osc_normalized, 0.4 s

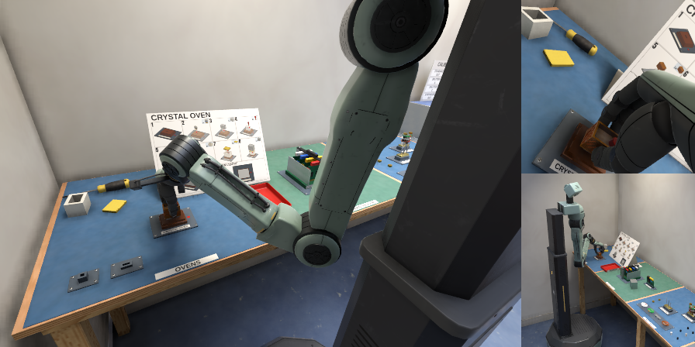R 429 288 60, 11 -1 -99, 99 4 11, 24, tips 19 32 149, 31 75 150, 8 75 150, -13 51 67. Base. Camera -196 345 483, 77 -43 -46, -46 -89 6

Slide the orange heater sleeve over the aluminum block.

[0.001, 0.000, -0.039, 0.000, 0.000, 0.000, 0.84, 0.000, 0.000, 0.000, 0.000, 0.000, 0.000, 0.000, 0.000, 0.000, 0.000, 0.000, 0.000, 0.000, 0.000, 0.000]
